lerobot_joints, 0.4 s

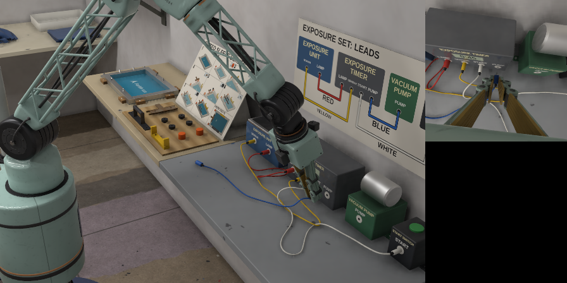R joints 46 36 99 34 33 107, 707 -561 69, 41 1 -91, 0 -100 -1, 14. Torso joints 30. Base. Camera -151 -1519 886, 43 78 -46, 88 -48 0
{"j1.pos": 46.3, "j2.pos": 35.8, "j3.pos": 99.2, "j4.pos": 33.6, "j5.pos": 32.9, "j6.pos": 107.1, "grip.pos": 8, "t1.pos": 30.0, "forward.pos": 0.0, "left.pos": 0.0, "turn_left.pos": 0.0}

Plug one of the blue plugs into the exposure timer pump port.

{"j1.pos": 45.7, "j2.pos": 36.7, "j3.pos": 98.8, "j4.pos": 34.4, "j5.pos": 31.8, "j6.pos": 106.8, "grip.pos": 0, "t1.pos": 30.0, "forward.pos": 0.0, "left.pos": -0.1, "turn_left.pos": 0.0}
